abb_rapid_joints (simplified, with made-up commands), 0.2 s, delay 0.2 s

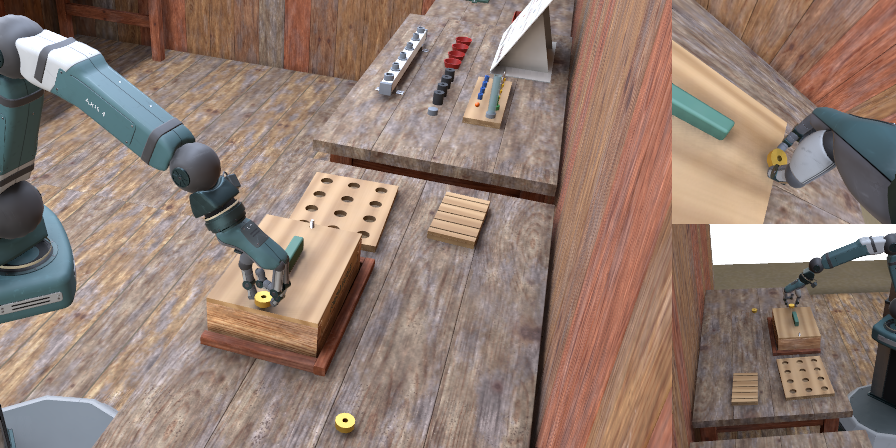R joints 54 9 106 28 0, 389 -432 106, 0 0 -100, 59 -81 0, 13, tips 13 27 125, 16 65 125, 6 45 69. Torso joints 469. Base. Camera 16 -1313 858, 41 73 -54, 89 -46 6
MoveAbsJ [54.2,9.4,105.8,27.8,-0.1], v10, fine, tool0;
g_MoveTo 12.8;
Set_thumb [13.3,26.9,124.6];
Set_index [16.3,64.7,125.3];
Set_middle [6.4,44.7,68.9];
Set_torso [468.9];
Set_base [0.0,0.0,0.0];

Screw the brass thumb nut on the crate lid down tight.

MoveAbsJ [54.3,9.3,105.7,27.9,-0.1], v10, fine, tool0;
g_MoveTo 21.2;
Set_thumb [13.9,21.7,124.7];
Set_index [15.9,70.8,125.5];
Set_middle [6.4,44.7,69.0];
